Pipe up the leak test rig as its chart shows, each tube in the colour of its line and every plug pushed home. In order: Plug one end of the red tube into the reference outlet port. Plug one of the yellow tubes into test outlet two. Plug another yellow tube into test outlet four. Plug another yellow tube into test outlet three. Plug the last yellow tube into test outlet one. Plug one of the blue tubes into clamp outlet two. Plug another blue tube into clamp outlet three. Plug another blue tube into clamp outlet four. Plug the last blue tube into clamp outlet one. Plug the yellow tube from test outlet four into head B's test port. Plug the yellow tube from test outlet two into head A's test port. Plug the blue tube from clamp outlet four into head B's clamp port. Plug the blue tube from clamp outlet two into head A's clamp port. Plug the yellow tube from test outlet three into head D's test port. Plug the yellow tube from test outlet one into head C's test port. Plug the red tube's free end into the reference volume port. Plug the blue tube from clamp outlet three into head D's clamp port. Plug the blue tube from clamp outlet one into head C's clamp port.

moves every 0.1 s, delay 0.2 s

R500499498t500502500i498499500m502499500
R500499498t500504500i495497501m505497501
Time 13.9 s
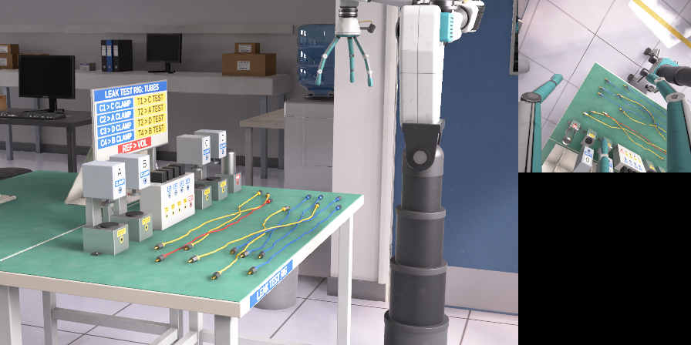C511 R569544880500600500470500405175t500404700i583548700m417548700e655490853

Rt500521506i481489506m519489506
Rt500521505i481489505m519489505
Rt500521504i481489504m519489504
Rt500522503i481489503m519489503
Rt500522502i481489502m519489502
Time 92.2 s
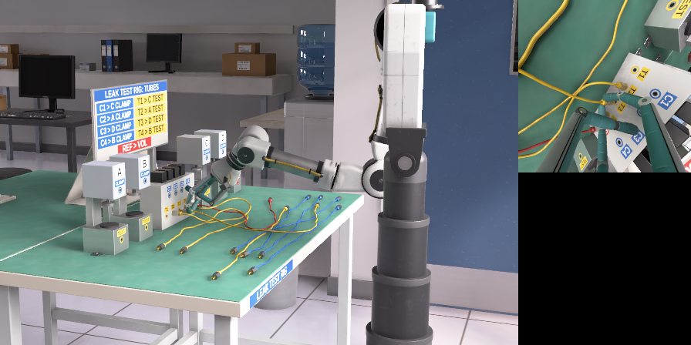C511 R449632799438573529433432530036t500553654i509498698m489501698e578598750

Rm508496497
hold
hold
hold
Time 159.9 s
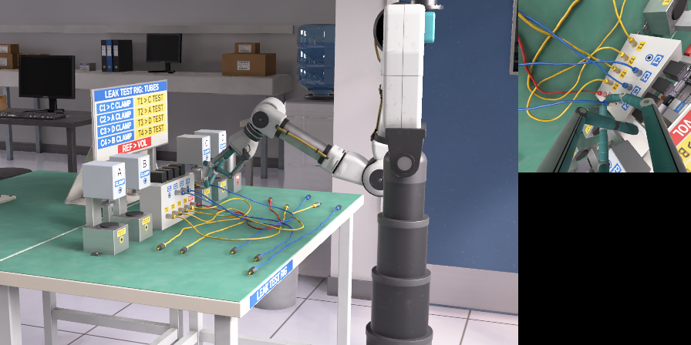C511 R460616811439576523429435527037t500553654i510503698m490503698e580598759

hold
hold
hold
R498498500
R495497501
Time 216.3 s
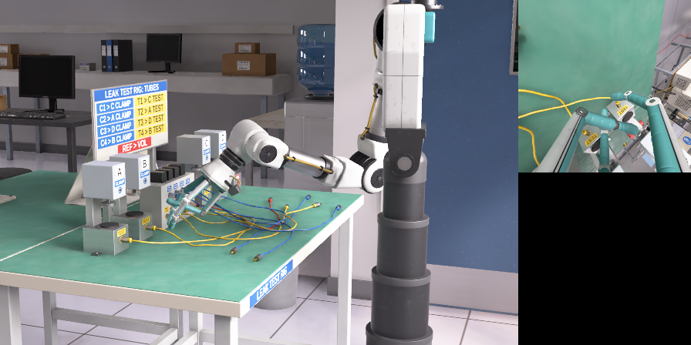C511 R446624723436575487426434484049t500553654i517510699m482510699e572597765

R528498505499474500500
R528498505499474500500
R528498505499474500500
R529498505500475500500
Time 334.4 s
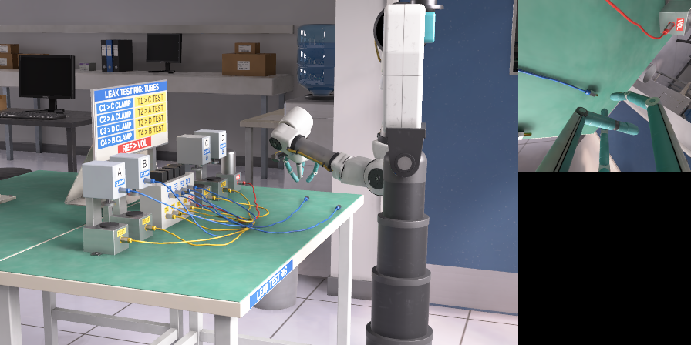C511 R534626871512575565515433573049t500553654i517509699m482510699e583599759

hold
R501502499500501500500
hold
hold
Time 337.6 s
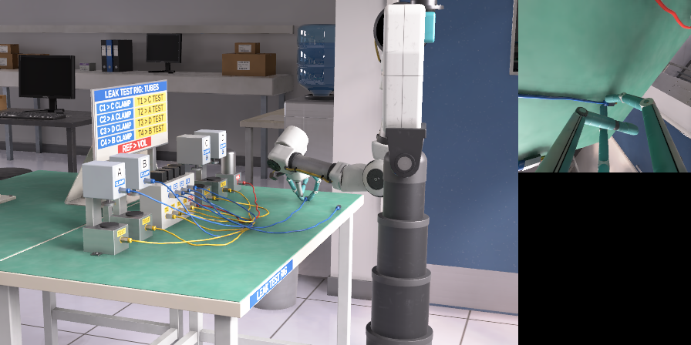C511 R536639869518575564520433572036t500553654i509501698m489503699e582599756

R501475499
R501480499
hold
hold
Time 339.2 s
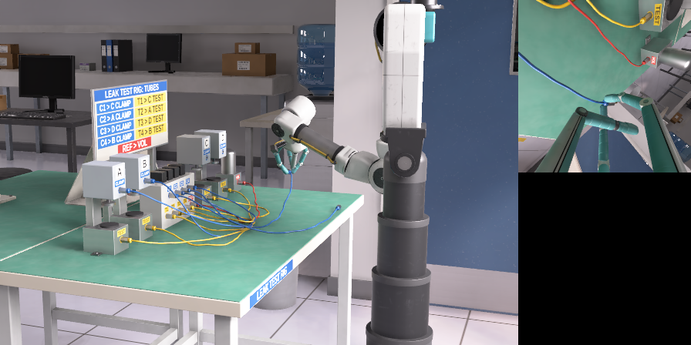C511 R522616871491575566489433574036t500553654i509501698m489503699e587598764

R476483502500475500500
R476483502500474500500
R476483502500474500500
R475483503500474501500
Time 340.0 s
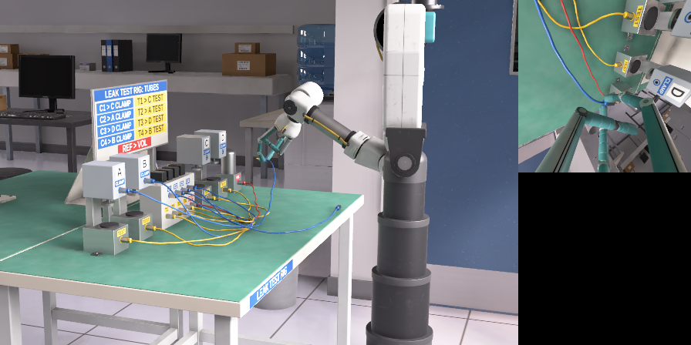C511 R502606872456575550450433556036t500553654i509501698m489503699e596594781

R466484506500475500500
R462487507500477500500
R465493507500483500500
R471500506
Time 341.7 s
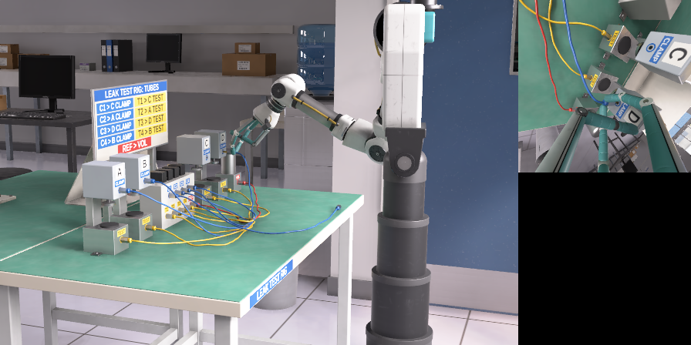C511 R479601875440575529432434532036t500553654i509501698m489503699e589584803

R497497500
R497497500
R497497501
R497498500
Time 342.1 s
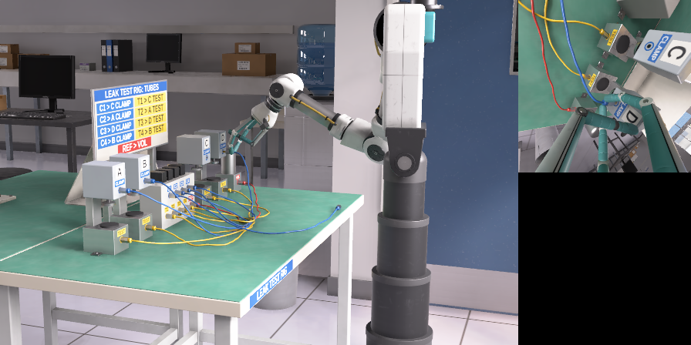C511 R477601876440575529432434532036t500553654i509500697m489502698e588583804

hold
hold
hold
Ri485504498m517500497
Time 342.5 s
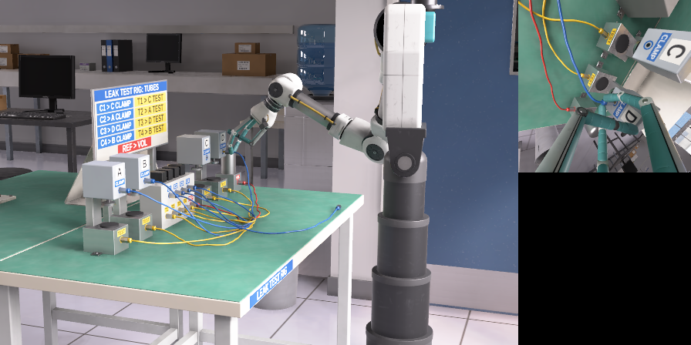C511 R477601876440575529432434532036t500553654i509498697m489501698e587583804

Ri483506498m519503496
Rm521504495
Ri480504496m523502492
Ri477503493m523502492
Rm523502492
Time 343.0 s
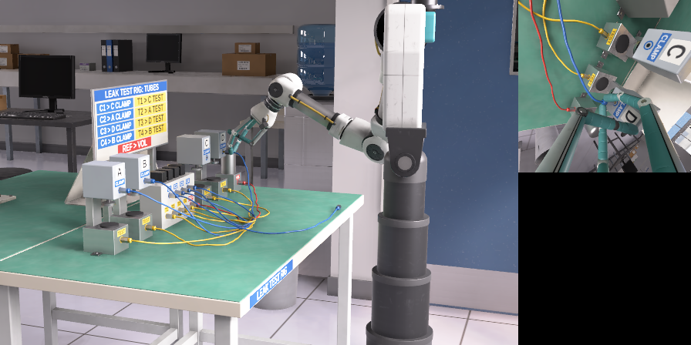C511 R477601876440575529432434532035t500553654i509500699m490503699e587583804

hold
hold
R499498499
hold
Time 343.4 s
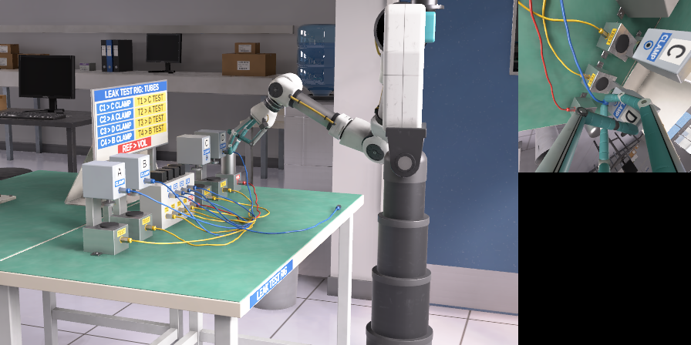C511 R477601876440575529432434532035t500553654i509501700m491504699e587583804

hold
R496497500
R494497500
R492496501
R490496501
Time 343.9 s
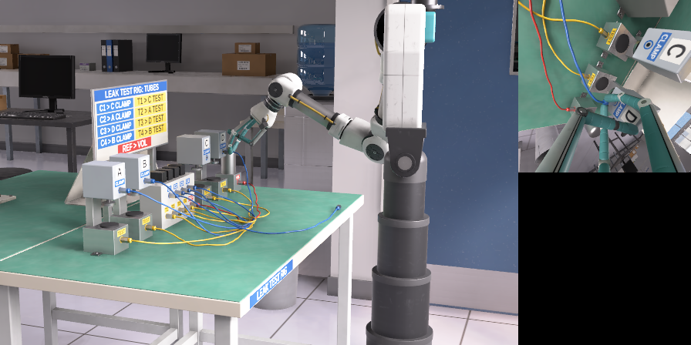C511 R477601876441575529432434533035t500553654i509500699m491504699e587583804

R489496502i486501494m515494494
R489497502i481504493m519495493
R489498503i478503492m522500492
R491498502i477503493m523503493
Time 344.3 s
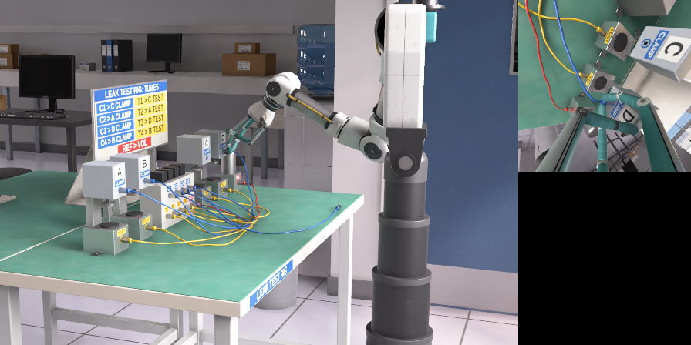C511 R475600877441575529432434533036t500553654i508495697m490498698e585582805

R492497502i478503493m522503493
Rm521503494
hold
hold
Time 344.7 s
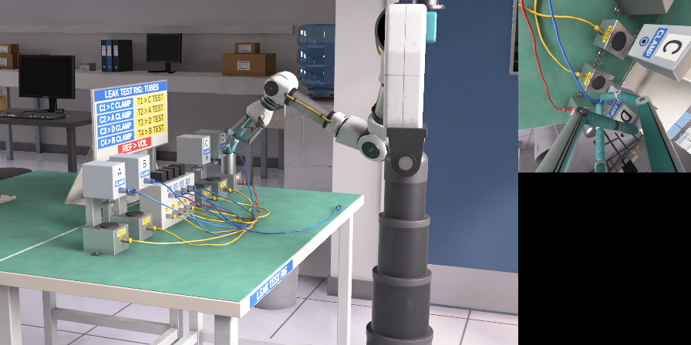C511 R474600877441575529432434533039t500553654i508491696m490494696e584582806

hold
R494498500
R493498500
R491497501
R491497501
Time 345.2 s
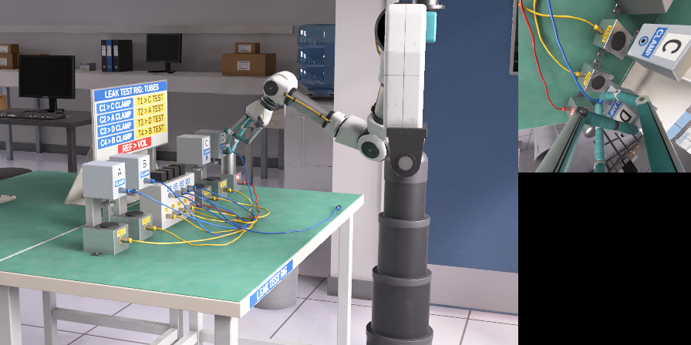C511 R473600877441575529432434533039t500553654i508490695m489493696e584582806

hold
R493498501
hold
hold
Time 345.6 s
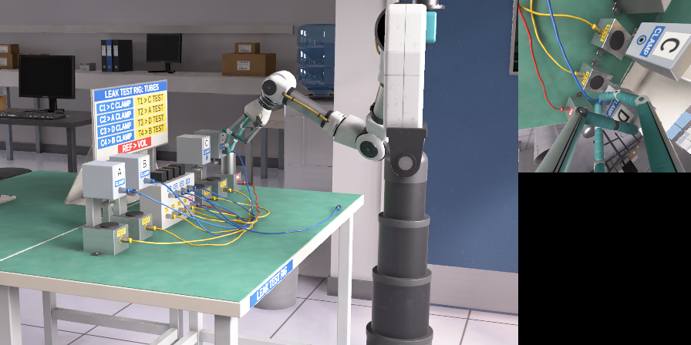C511 R472600877441576529432434533040t500553654i508489695m489492695e583581807

R498499499
R502500498
R505501496
R507501496
hold
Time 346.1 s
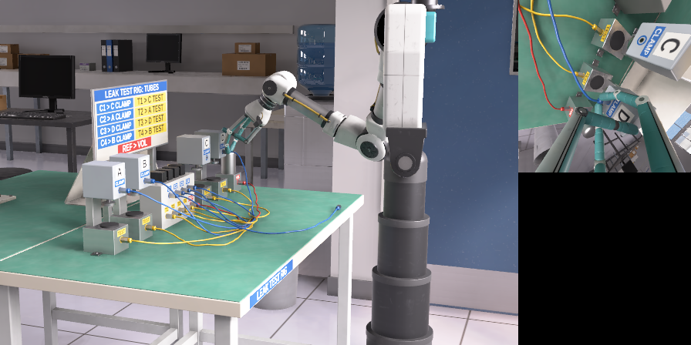C511 R473600877441575529432434533039t500553654i508491696m489494696e583581806

R503500497
hold
hold
hold
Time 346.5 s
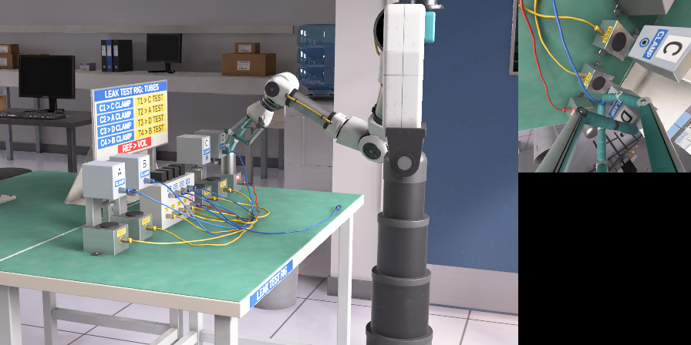C511 R474600877440575529432434532036t500553654i508496697m489499698e585582805

Ri509505500m491505500
Ri507504498m493504498
Ri507503498m493504498
Ri510507500m492505500
Ri505507503m497505503
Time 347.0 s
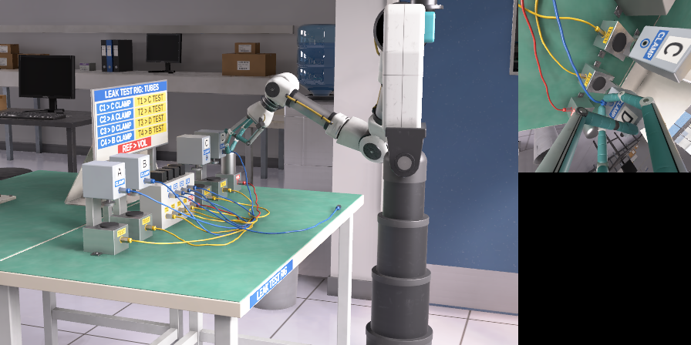C511 R474601876440575529432434532041t500553654i512500696m485503697e585582805

Ri502507503m501504503
R501498499i498504503m504502502
Rm503501501
hold
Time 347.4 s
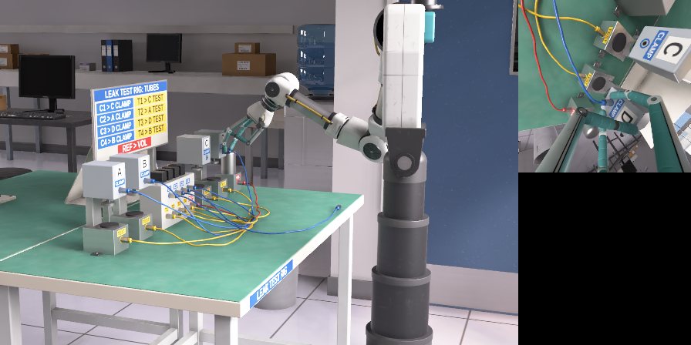C511 R474601876440575529432434532051t500553654i519508698m479508699e585582805

hold
hold
R510490495
R521482490500501500500
R536478483500505500500
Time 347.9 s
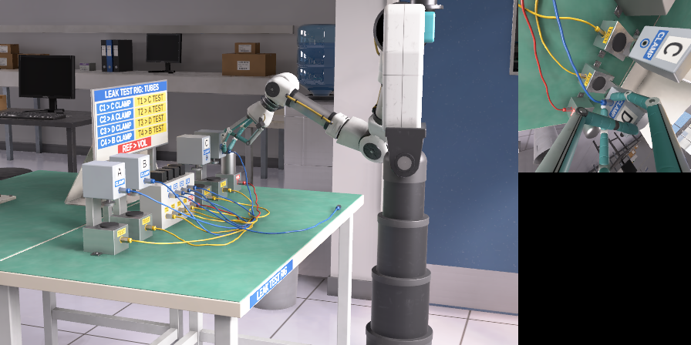C511 R474600876440575529432434532049t500553654i517510700m482509699e585582805

R548480475500511500500
R555486470500517500500
R557491468500521500500
R556496468500523500500
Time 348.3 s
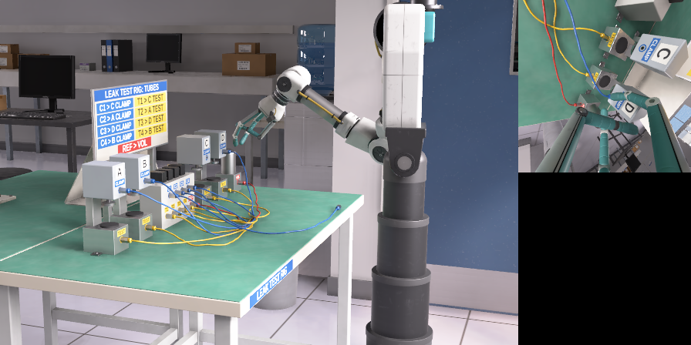C511 R486595871442575533435434537049t500553654i517510700m482509699e592584802

R554498469500524500500
R552500471500525500500
R549500472500525500500
R547500473500525500500
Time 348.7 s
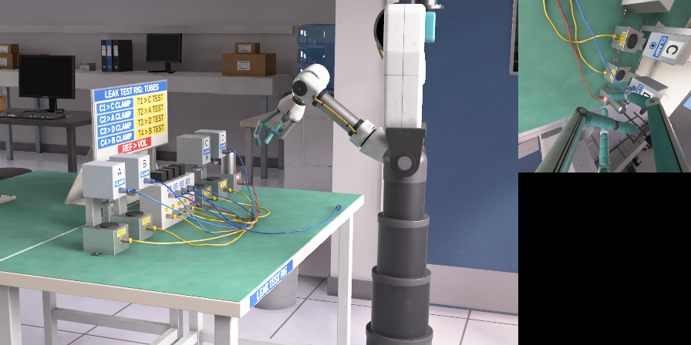C511 R505593862452574546447433552049t500553654i517510700m482509699e600591788

R546500473500525499500
R545500474500525499500
R544501474500525499500
R543504475500525500500
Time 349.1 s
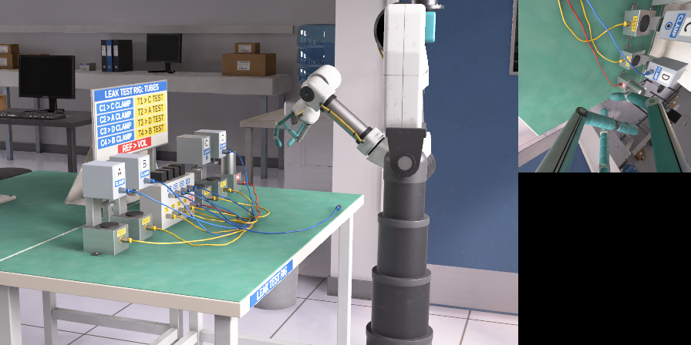C511 R521594855467574558463433565049t500553654i517510700m482509699e604595773

R543508475500525500500
R541516477500525500500
R539524478500524499500e509500457
R534533481501524499500e508498457
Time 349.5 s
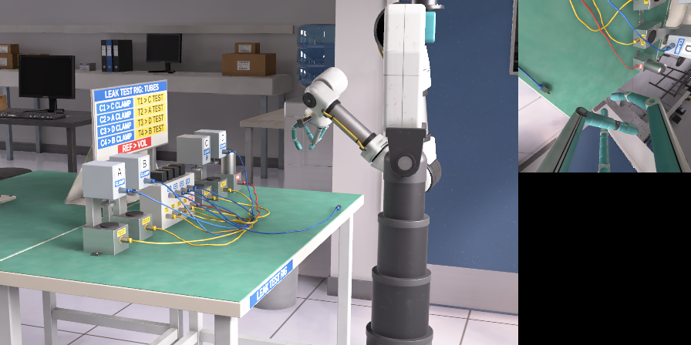C511 R537596847484575565483433573049t500553654i517510700m482509699e605597760

R530542483501524499500e506497458
R526549485501525500500e502496459
R523554486500524500500e499496463
R521554487500522500500e497496469
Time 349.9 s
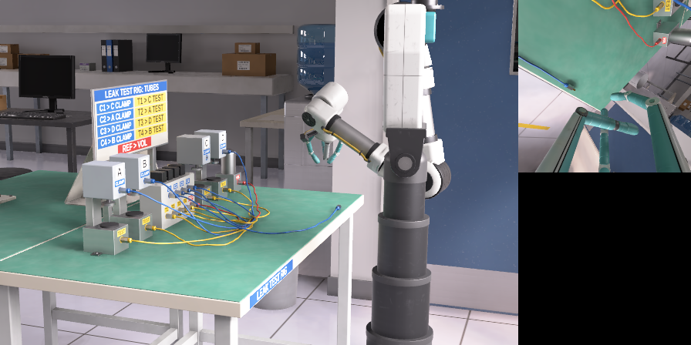C511 R549607842503574567503433574049t500553654i517510700m482509699e608597745

R518551489500518500500e497496476
R514542492500512500500e500497484
R509532495e503497490
R505520497e504498496
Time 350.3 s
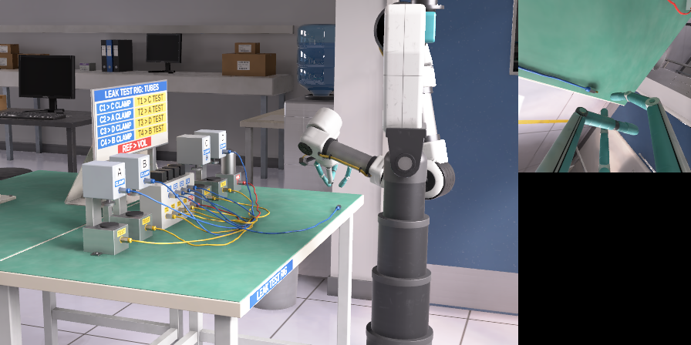C511 R557625838518574564521433572049t500553654i517510700m482509699e607596733

R502509498500501500500
hold
hold
R500499499
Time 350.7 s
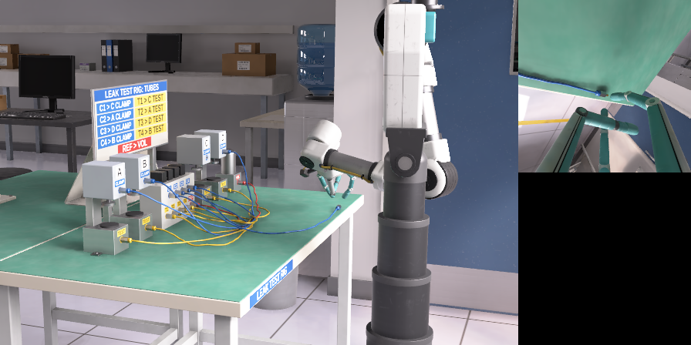C511 R559632837521575563523433571049t500553654i517510700m482509699e608595730

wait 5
R499510500
R499520500501501500500
R499525499
R500521499
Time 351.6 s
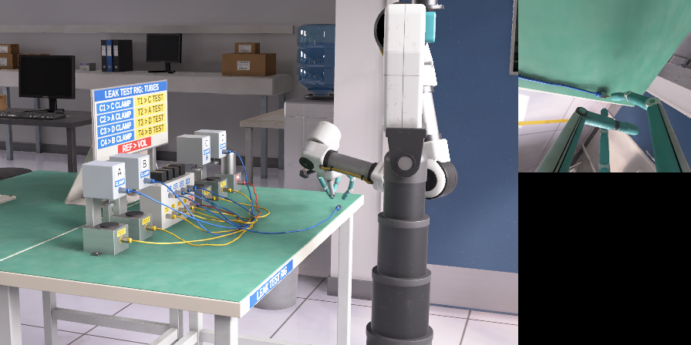C511 R558633837521575563524433571049t500553654i517510700m482509699e608595730

R500513499500501500500
R500506499
hold
hold
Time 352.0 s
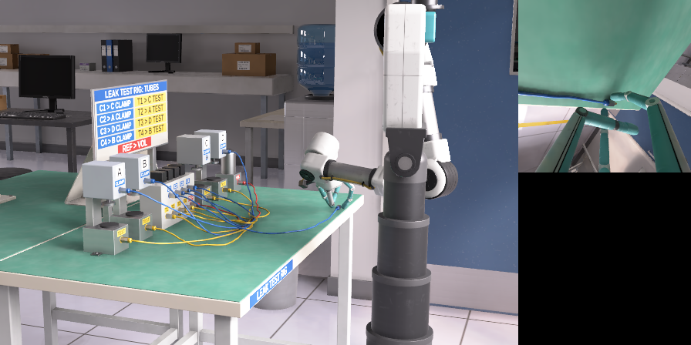C511 R558640837522574564524433570049t500553654i517510700m482509699e608595730

hold
Ri495497501m506497501
Ri491495498m509496498
Ri490495498m510495498
Ri489494497m510494497
Ri489495496m510495497
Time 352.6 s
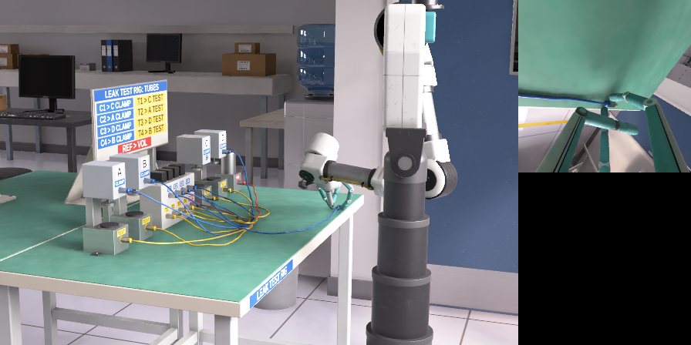C511 R558640837522574563525433570042t500553654i513507700m487507700e608595730

Ri489495496m511495496
Rm510497496
Ri490497496
hold
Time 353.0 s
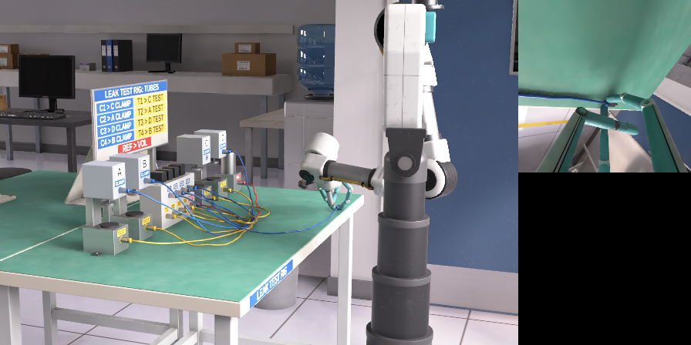C511 R558640837522574563525433570037t500553654i510504699m490505699e608595730

hold
R501499499
R501497499
R500495499
R500493499
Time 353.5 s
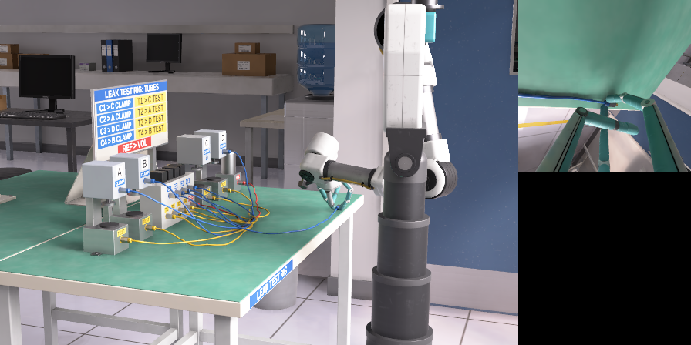C511 R558640837522574563524433570037t500553654i510504698m490504698e608595730

R500488499
R500483499e500501504
R500478499e499502505
R500476499
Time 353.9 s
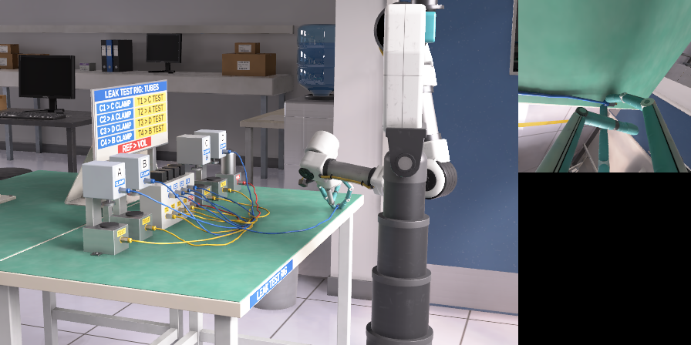C511 R558638837522574563525433570037t500553654i510503698m490503698e607595729

R500481499
hold
hold
hold
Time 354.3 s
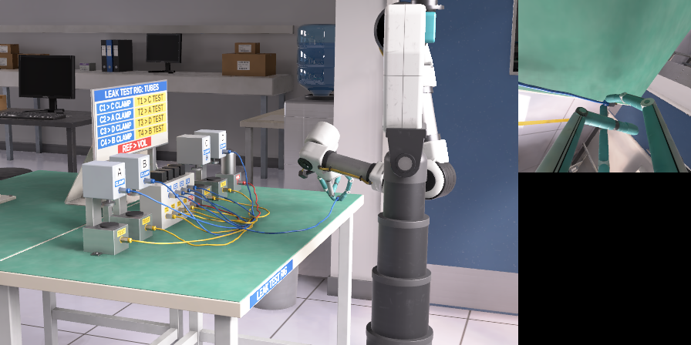C511 R558632837522574563525433570037t500553654i510503698m490503698e607595730

hold
R494486500500496500500
R488472500500492500500
R481456500500486500500e500503515
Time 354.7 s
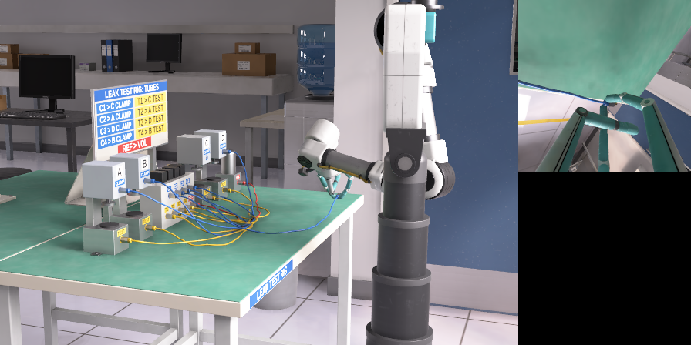C511 R558631837522574563524433570037t500553654i510503698m490503698e606595731

R477448500500481500500e502503521
R477445500500478500500e504503526
R477446500500476500500e503503529
R475450500500476500500e500504533
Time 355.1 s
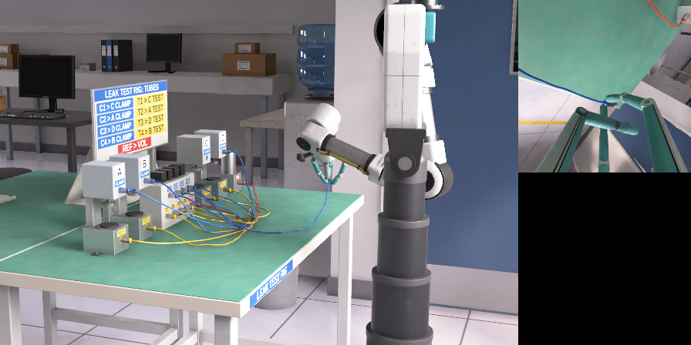C511 R551617838511574566513433573037t500553654i510503698m490503698e606596734

R472456501499476500500e496504536
R468463502499476499500
R464470502499476499500
R460478502500475500500
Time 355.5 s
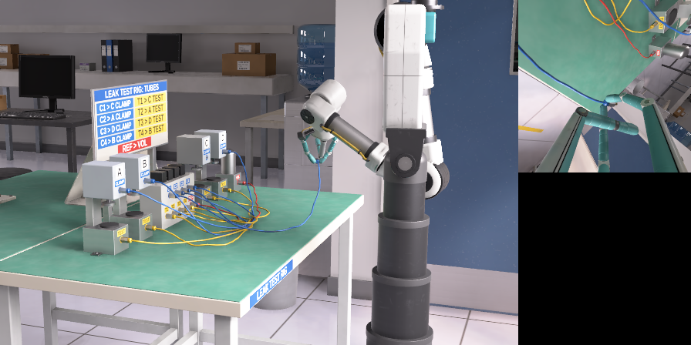C511 R543603838495575567495433574037t500553654i510503698m490503698e607597744

R458485503500475500500
R456491503500475500500
R455495504499476500500e495498534
R454498504499476500500e495497535
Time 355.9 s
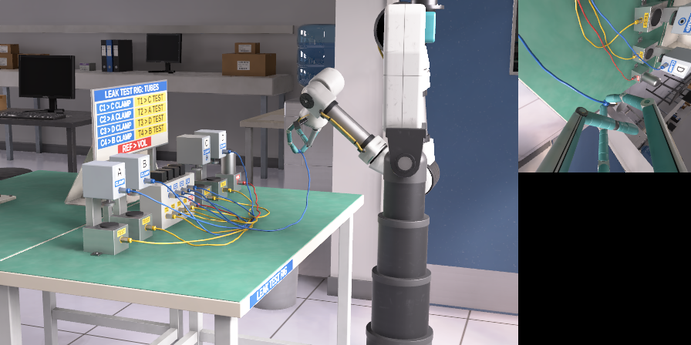C511 R527595839476575562471434569037t500553654i510503698m490503698e603598755

R454498504499476500500
R454498504499475500500
R452498504500475500500
R451498505500475500500
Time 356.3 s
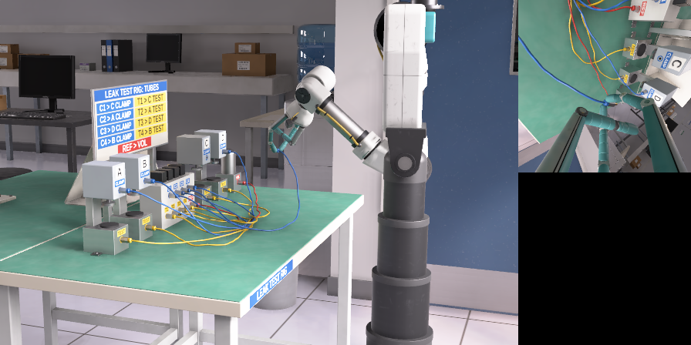C511 R511594840461576552453435560037t500553654i510503698m490503698e601597767

R448499505500476501500
R445499505499476500500
R443501505499476500500
R447508506499478500500
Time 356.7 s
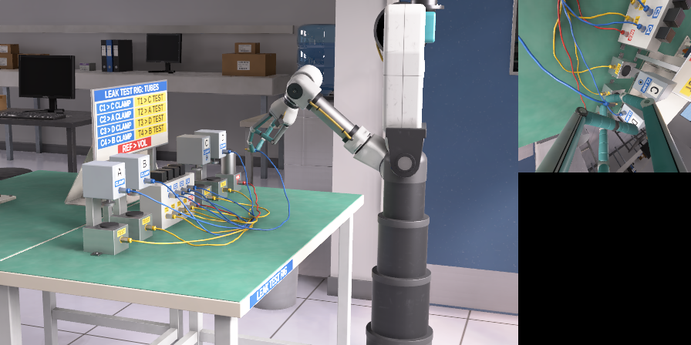C511 R493594841448576539438435545037t500553654i510503698m490503698e596595779

R454516507500482501500
R464519507500488501500
R474517506
R485510503
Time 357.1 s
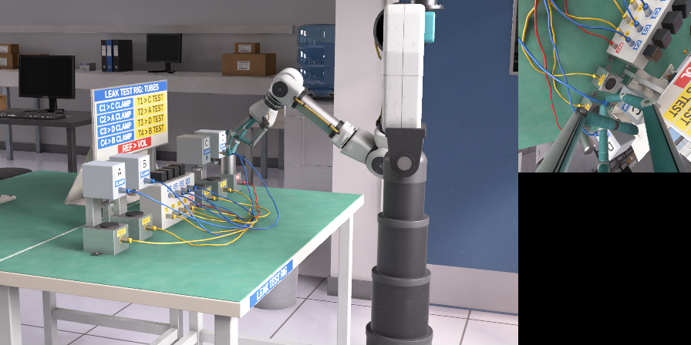C511 R475598843441577525429436530037t500553654i510503698m490503698e588591790

R493504501
hold
hold
hold
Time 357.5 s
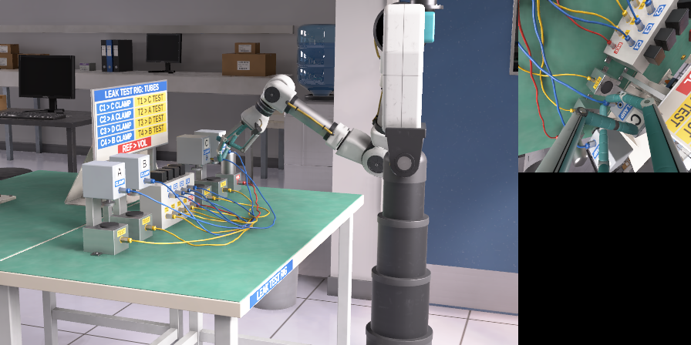C511 R470602844440577523428436527037t500553654i510503698m490503698e585590791

R498498500
R495497501
R494497501
R494497501
R496498500
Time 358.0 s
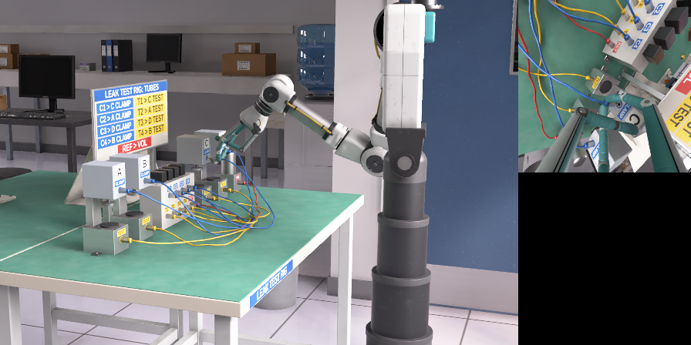C511 R468602845440577523428436527037t500553654i510503698m490503698e584590791

R496497500
R496497500
R496497501
R497498501
